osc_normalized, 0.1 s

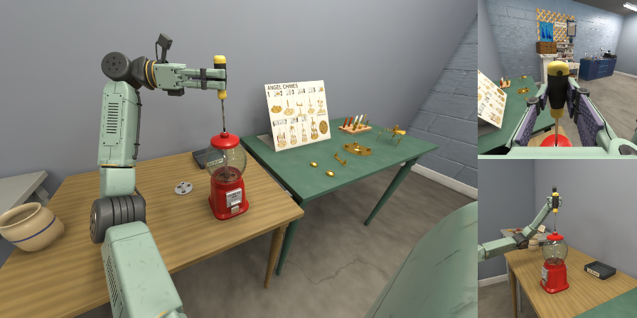R 639 -258 470, -58 -81 -5, -81 58 0, 31. Base. Camera 230 -49 522, 70 -46 -55, -55 -83 0

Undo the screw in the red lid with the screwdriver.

[-0.003, 0.002, 0.000, 0.000, 0.001, 0.117, 0.69, 0.000, 0.000, 0.000]
